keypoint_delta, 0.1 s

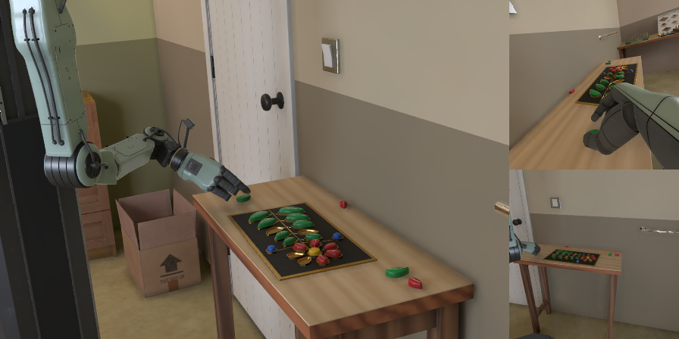R -74 534 1621, 70 63 35, 45 0 -89, 15, tips 20 32 149, 20 81 150, 8 53 90, -13 48 80. Base. Camera 575, -2 29 96, 100 7 0

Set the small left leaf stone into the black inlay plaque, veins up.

R500501501498502502502503494t500500500i500501501m500500500r500500500 B500500500
